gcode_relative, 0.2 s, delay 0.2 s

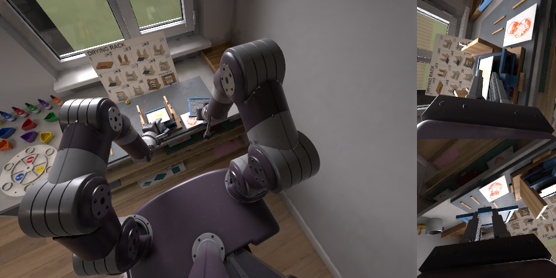R 422 -206 164, 59 -5 -81, 27 95 15, 27. L 490 -3 132, 79 -42 -45, -49 0 -87, 20. Base. Camera 0 -28 787, 42 -20 -88, -43 -90 0

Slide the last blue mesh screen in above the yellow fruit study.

T1 G91 G1 X-6.3 Y1.1 Z1.5 A-0.1 B0.1 C0.2 S17.0
T2 G91 G1 X-23.8 Y2.8 Z11.4
